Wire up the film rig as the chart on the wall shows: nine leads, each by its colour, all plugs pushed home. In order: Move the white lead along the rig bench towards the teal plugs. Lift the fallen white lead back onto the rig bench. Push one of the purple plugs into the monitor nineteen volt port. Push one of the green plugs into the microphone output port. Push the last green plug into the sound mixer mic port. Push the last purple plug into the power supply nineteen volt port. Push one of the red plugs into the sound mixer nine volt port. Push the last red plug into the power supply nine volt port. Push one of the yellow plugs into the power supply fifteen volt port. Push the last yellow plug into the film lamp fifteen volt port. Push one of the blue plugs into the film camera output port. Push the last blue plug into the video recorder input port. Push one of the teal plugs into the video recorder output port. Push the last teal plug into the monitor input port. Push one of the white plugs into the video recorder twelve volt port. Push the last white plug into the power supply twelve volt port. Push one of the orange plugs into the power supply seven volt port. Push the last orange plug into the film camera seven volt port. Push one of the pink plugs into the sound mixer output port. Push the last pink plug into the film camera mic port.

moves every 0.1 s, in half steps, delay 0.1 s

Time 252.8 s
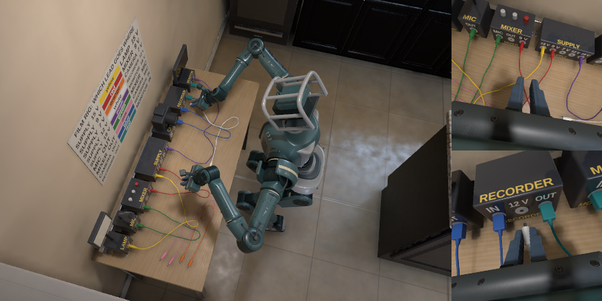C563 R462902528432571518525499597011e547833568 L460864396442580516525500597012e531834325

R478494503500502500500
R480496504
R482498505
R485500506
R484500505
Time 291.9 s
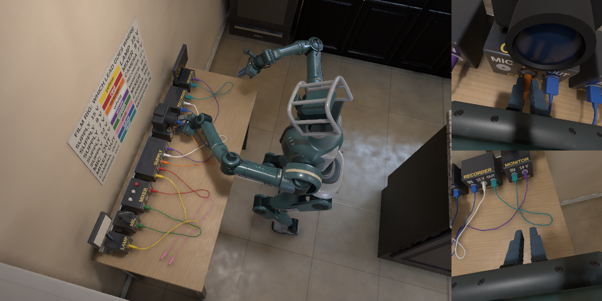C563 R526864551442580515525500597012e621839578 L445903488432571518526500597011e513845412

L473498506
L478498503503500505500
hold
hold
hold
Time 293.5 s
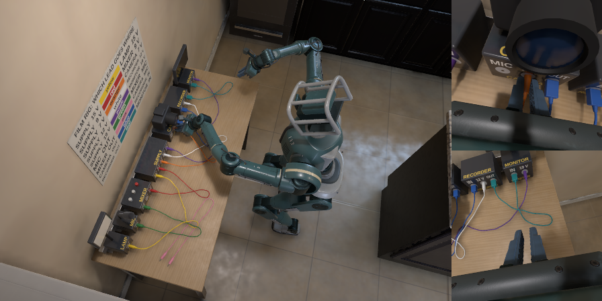C563 R526864551442580515526500597012e621839578 L443903488431570519526500597013e513846412

hold
L504498499
L520480492500498500500
L536460480
L545450454500492500500e491448444
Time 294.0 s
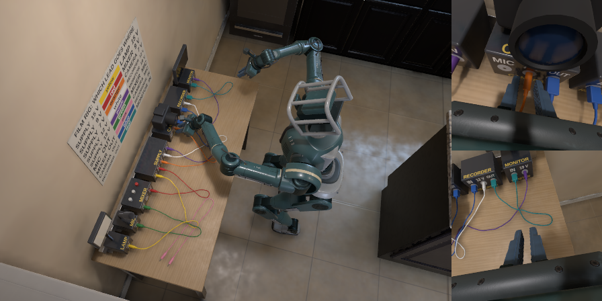C563 R526864551442580515525500597012e621839578 L445902487431571518526500597025e513844410

L539454424500484500500
L522470400501478498500
L503488387501476498540
L492500382498474499500
L490504381498472499500
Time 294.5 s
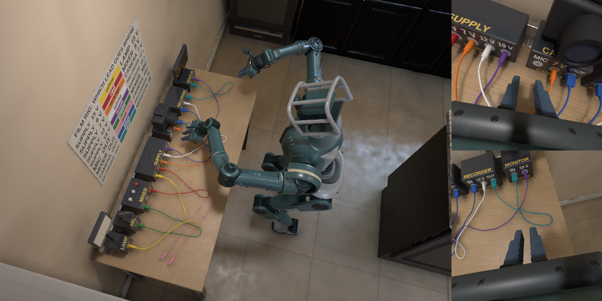C563 R526864551442580515525500597012e621840578 L453892467429570509512499599027e511834392

L490504381500472500500e507492427
L490504381500472500500e510492430
L490504381501472498500e514494431
L490504383501472498500e515500433
L490502383500472500500e519500435
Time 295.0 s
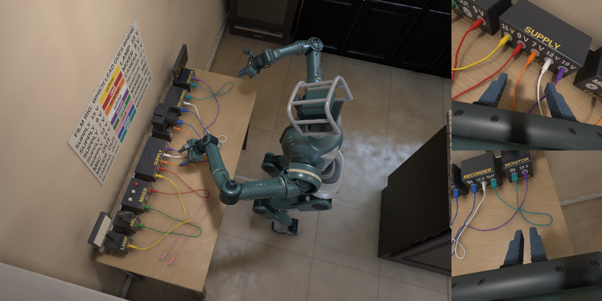C563 R526864551442580515525500597012e621840578 L451893439429570493489500599065e513833372

L492502384498472499500e520504439
L490502383498474499500e524504438
L492502384500474500500e525504443
L492504384500472500500e526506445
L492502384500472500500e527506450
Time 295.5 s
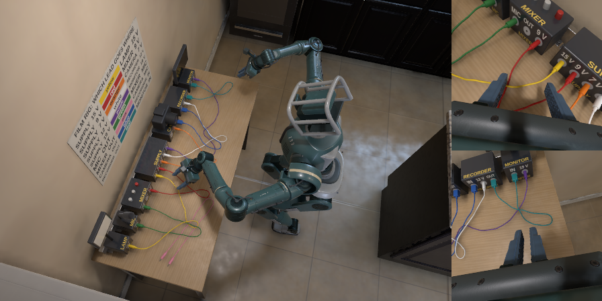C563 R526864551442580515525500597012e621840578 L449893405434571474463500593065e519834355

L492502384500472500500e528506452
L492502384500474500500e529506455
L494502384500474500500e528504461
L494504384500472500500
L494502384500472500500
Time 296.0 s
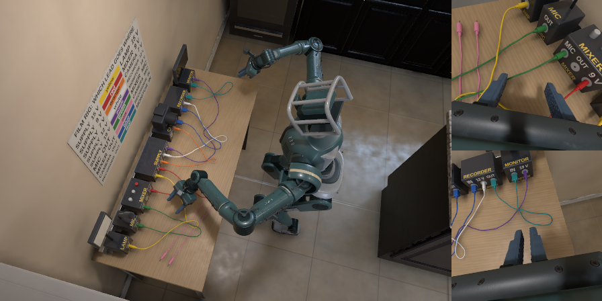C563 R526864551442580515525500597012e621840578 L447894374443571458441500581065e527835343

L494504384500474500500
L493502386500474500500
L492502388500474500500
L495502399500476500500
L496502417500480500500e506502494
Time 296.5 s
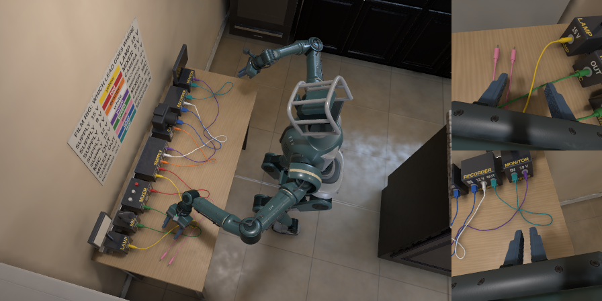C563 R526864551442580515525500597012e621839578 L445895343455571446423500564065e533838335

L498500453498488499500e500498500
L499498485e499496502
hold
hold
hold
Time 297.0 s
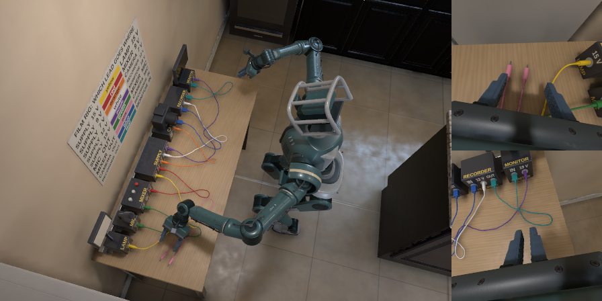C563 R526864551442580515526500597012e621840578 L445895332460571441417501556065e533838335

hold
hold
L501502503
hold
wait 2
L491514489500502500462
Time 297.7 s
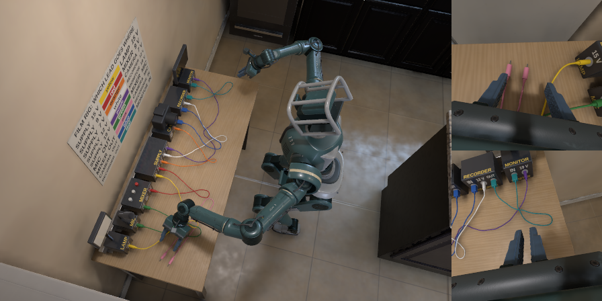C563 R526864551442580515525500597012e621840578 L445895332460571441417501556065e533838335

L482530477
L479546468502502501500
L477550467502504501500
L480548470
L485544480
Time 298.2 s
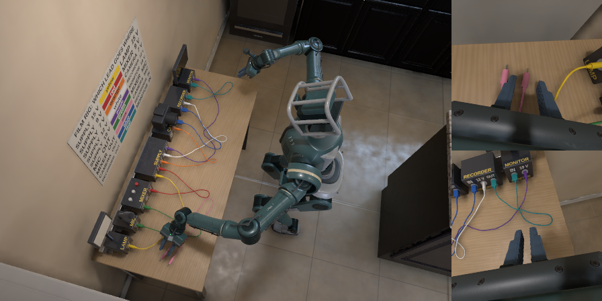C563 R526864551442580515525500597012e621840578 L441903326459571443418500558035e532841336

L491536489
L496526494
L499514497
hold
hold
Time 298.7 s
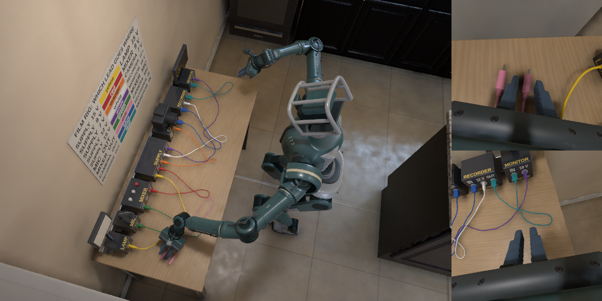C563 R526864551442580515525500597012e621840578 L439911323459571442419500558027e529845338

L498504499500502500473
L498502499
hold
L497498501
L497474501
L499444504500502500500
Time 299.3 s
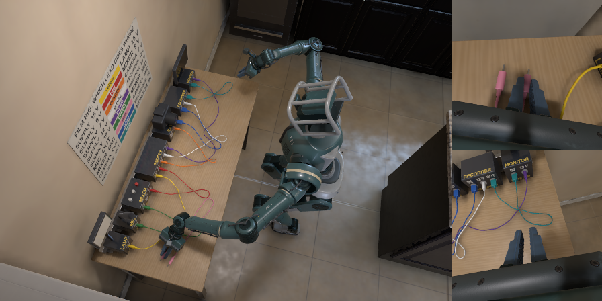C563 R526864551442580515526500597012e621840578 L439911323459571443419500559011e530845338

L501416517500510500500e521466482
L500408532500520500500e524462478
L497424549500528500500
L497448560500534500500
L495468566500538500500
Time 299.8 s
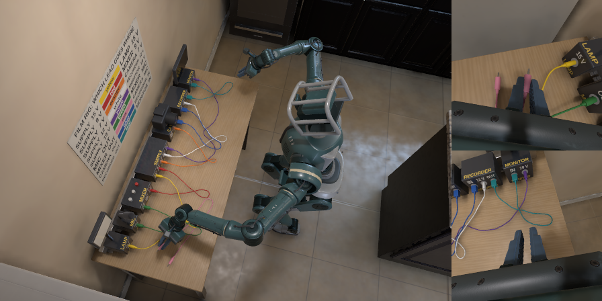C563 R526864551442580515525500597012e621839578 L438892329451571449428500569011e534837334

L495478566500538500500
L497486568500538500500
L497490566500538500500
L497496566500538500500
L499500569500538500500
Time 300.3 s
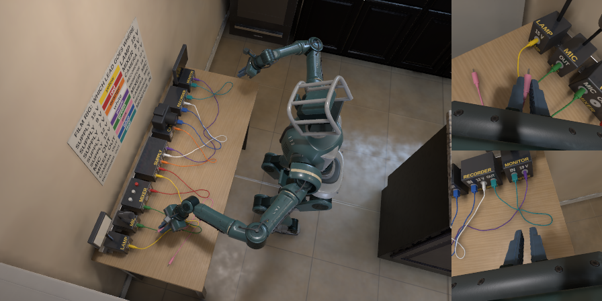C563 R526864551442580515526500597012e621839578 L437886349436571470459500591011e538837331

L499504569500538500500
L499508567500540500500e503496499
L499516567500540500500
L499518569500538500500
L499526569500538500500
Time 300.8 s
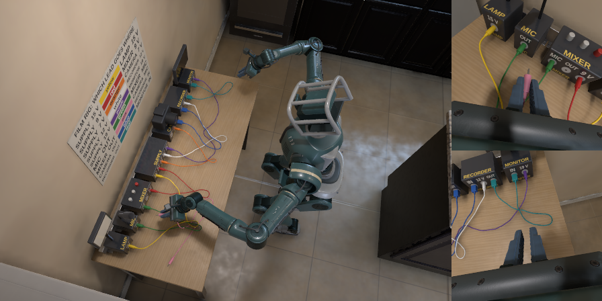C563 R526864551442580515526500597012e621839578 L436888367430571495493501600011e538837331

L496530570502538501500
L481542570502536501500
L466550565500530500500
L458550545500518500500e456510545
L460538527500508500500e466506539
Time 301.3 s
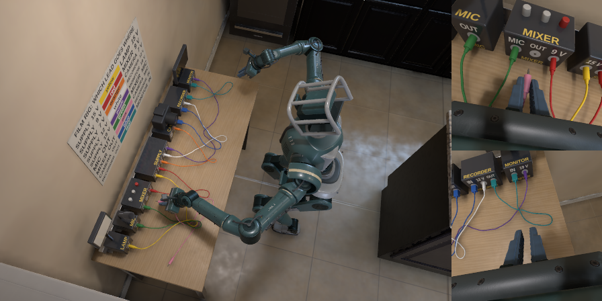C563 R526864551442580515526500597012e621839578 L431899384431571517524500597011e532839336

L474520510
hold
hold
hold
hold
hold
